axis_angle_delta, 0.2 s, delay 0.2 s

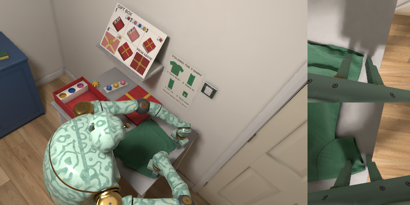R 419 -77 797, 0 1 -100, 72 -70 0, 34. L 633 58 800, 0 -1 -100, 30 -95 1, 33. Base. Camera 20 -467 2097, 36 53 -77, 91 -38 16

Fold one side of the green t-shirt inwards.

right position: 0.1 0.0 -0.3
left position: 0.0 0.0 -0.4
base: 0.0 0.0 0.0
